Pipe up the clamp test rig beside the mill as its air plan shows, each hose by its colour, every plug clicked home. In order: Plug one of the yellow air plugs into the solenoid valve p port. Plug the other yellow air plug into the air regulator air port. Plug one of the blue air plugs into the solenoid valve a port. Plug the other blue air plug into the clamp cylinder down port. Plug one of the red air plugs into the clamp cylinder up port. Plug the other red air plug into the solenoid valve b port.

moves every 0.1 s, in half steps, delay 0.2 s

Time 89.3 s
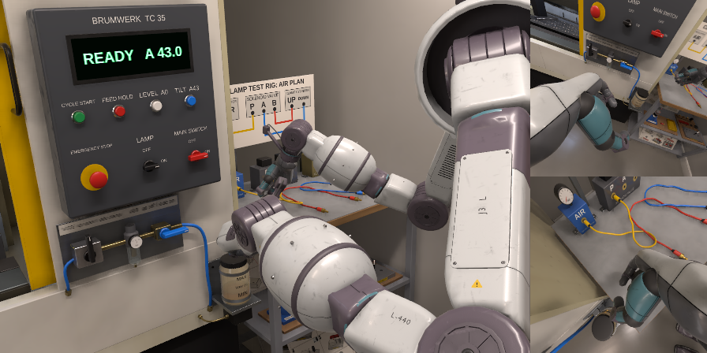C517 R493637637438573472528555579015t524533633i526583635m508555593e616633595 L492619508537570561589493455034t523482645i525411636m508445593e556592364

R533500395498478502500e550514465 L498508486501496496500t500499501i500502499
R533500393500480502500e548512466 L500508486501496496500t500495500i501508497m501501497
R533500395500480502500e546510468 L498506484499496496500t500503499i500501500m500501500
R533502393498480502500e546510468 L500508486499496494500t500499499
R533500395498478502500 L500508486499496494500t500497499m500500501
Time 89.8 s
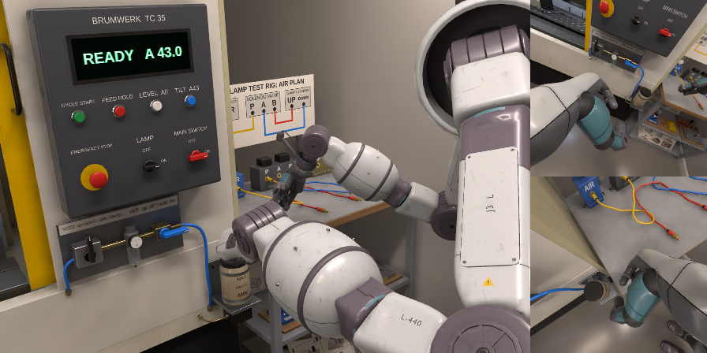C517 R502636609442572461512555583015t524533633i526583635m508555593e630638586 L492621504537568563590489458021t524472635i526416634m508445592e559590362

R533502395498478502500 L498508486499496496500t501494498i501505498m500500499
R533502395499478504500 L498506486501496496500t500499500i500499500m500499500
R533502395499478504500 L498506486501496496500t500499500i500501500
R533500395498478502500e539500477 L500506486499494496500t500500501i499497501
R533500395498478502500e538498481 L500506488499494494500
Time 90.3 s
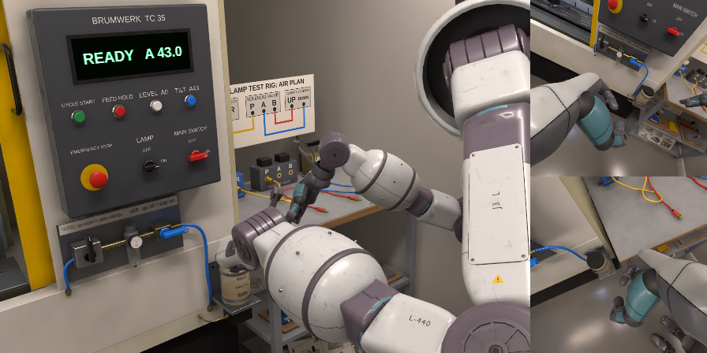C517 R511637581448570451495554584015t524533633i526583635m508555593e641640578 L492623501538566565591485461015t524468632i526419634m508446592e561588360

R533502395498476502500e536498481 L501506490499496494500
R535504395498474502500e536500479 L499506490499496496500
R533502395499474504500e532498484 L499504490501496496500
R533502395499472504500 L499504492501496496500
R531502397497468504500 L499504492501496496500
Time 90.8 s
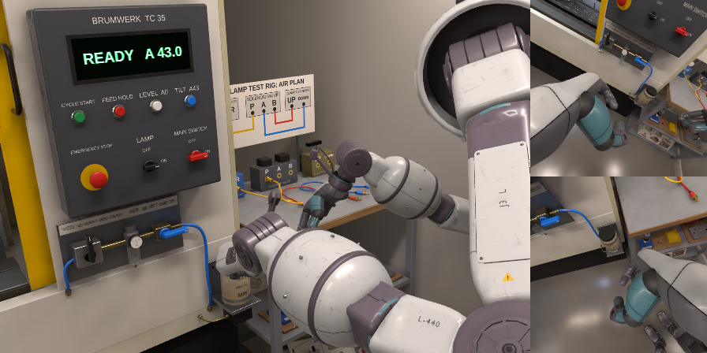C517 R520637554458569442477554581015t524533633i526583635m508555593e651639572 L492624498538565566592481465017t524468633i525416635m508445593e563587358

R529502399497464504500 L499504494499494496500
R525502414497462504500 L499504494499494494500
R520502433497462504500e500496530
R511502460496468502500 L500502498501498496500
R506502483496476502500
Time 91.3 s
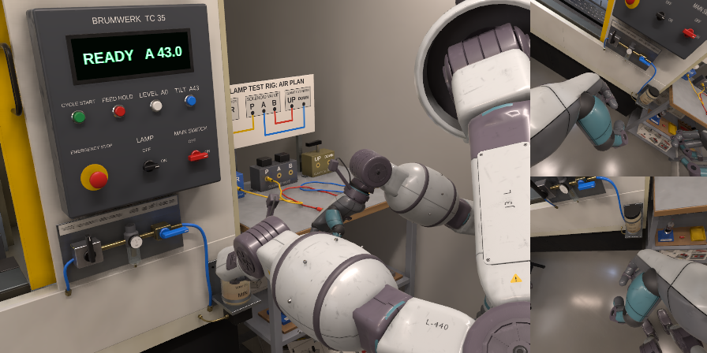C517 R529638527473567431453553570015t524533633i526583635m508555593e657639570 L492625496538562568592477469017t524468633i525416635m508445593e565587358

L500500500500498498500
R500500500498496500500
hold
hold
hold
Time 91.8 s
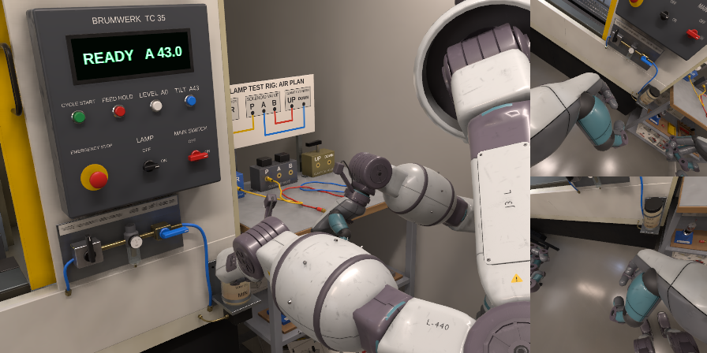C517 R531638521485566426441554560015t524533633i526583635m508555593e656638576 L492625496538561569592475471017t524468633i525416635m508445593e566587358

B500499496
B501497489
B502495481
B502493473
B503491465
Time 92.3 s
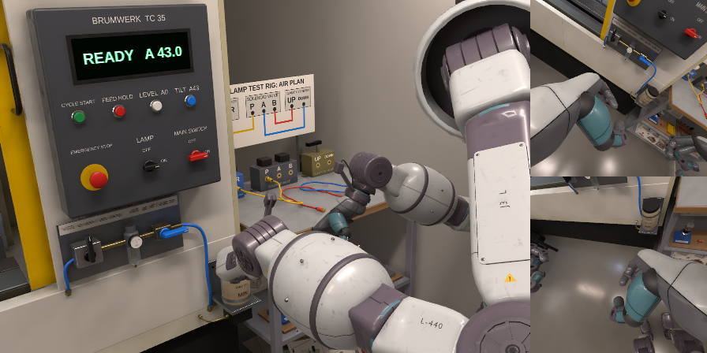C517 R532638524483566427442554561015t524533633i526583635m508555593e656638576 L492625499540561568592475469017t524468633i525416635m508445593e564587359

B503489458
B504488451
B504486444
L500500500 B504484438
B504483433
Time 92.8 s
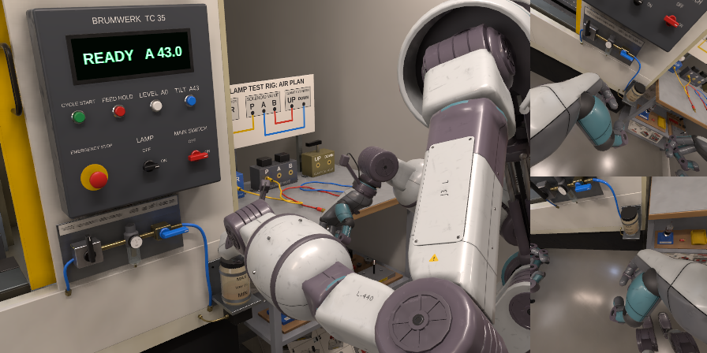C517 R537638541473566430452554569015t524533633i526583635m508555593e666638575 L494625522549561562586475456017t524468633i525416635m508445593e547587372

B505482428
B505480423
B506479419
B506479416
B506478414
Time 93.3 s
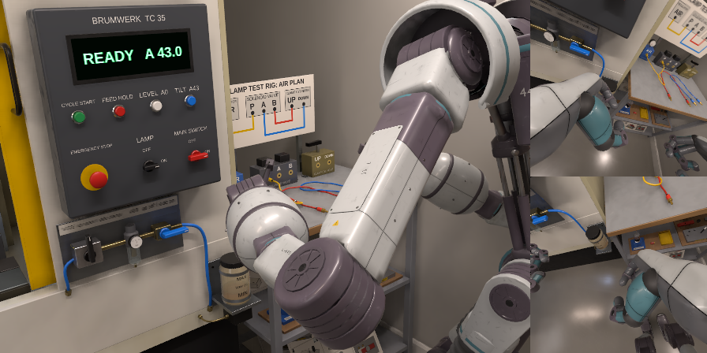C517 R551638570456566439471554579015t524533633i526583635m508555593e685638570 L505626562563561547572475435017t524468633i525416635m508445593e519587403

B505477413
B505477412
B505478412
B506478412
B506478414
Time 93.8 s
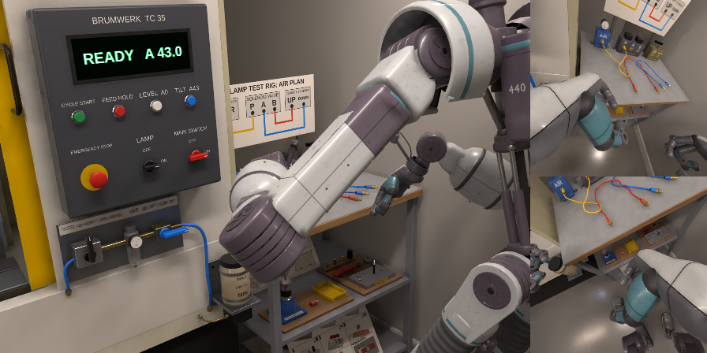C517 R579638599439566455496554584015t524533633i526583635m508555593e706638558 L532626606575561526549475416017t524468633i525416635m508445593e497587449

B506478416
B505479419
B505480422
B505481427
B505483432
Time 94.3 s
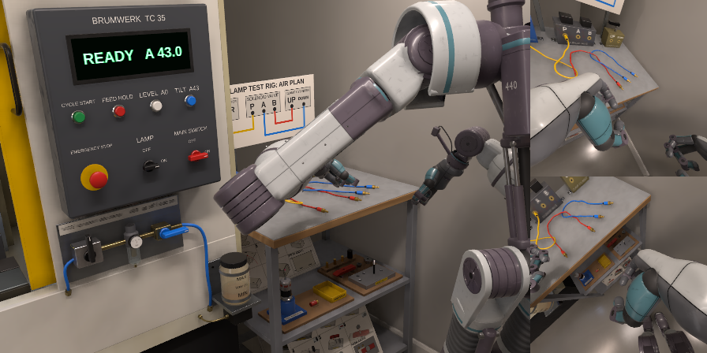C517 R612638617429565475521554581015t524533633i526583635m508555593e721638540 L570626638579561502522475406017t524468633i525416635m508445593e489587499

B504484438
B504486443
B504487450
B503489457
B502491464
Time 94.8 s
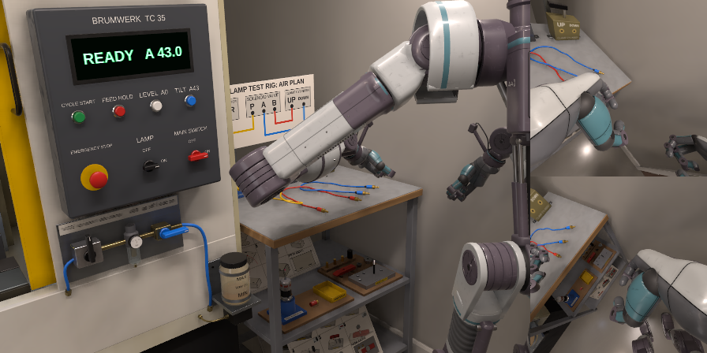C517 R641638624425565492539554574015t524533633i526583635m508555593e729638523 L604626654577561484500475403017t524468633i525416635m508445593e494587539

B502493472
B502495480
B501497488
hold
hold
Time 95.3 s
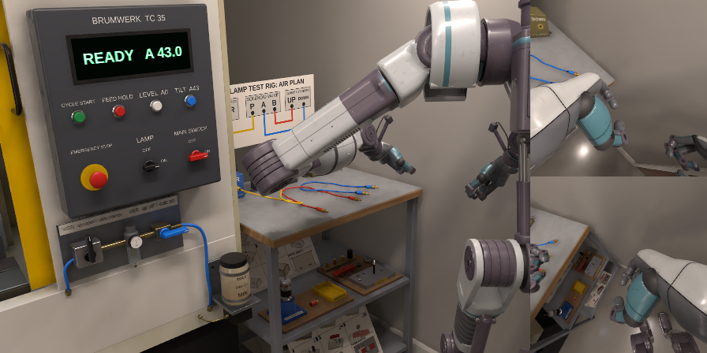C517 R654638625424565500547554570015t524533633i526583635m508555593e732638514 L621625658575561476489475404017t524468633i525416635m508445593e500587558

hold
hold
hold
L492502517504506503500
L483504537509512507500
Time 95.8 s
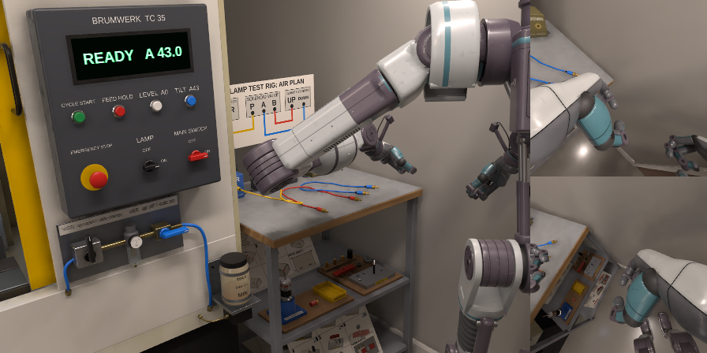C517 R655638625425566501547554570015t524533633i526583635m508555593e732638514 L621625658575561476489475404017t524468633i525416635m508445593e501587559

L468508565511514507500
L456514582511512507500
L451516591511512507500
L452516593511510505500
L454518593511508505500
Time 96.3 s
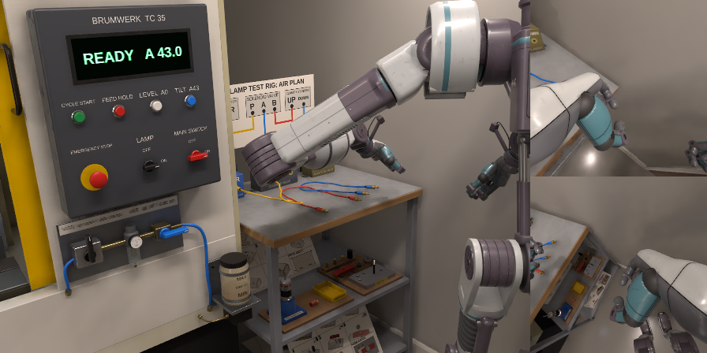C517 R655638625425566501548554570015t524533633i526583635m508555593e732638514 L614628672569567474481482403017t524468633i525416635m508445593e500584568

L453522591509508505500
L453522591509508505500
L453526591509508505500
L455530589509508505500
L455534587511508505500
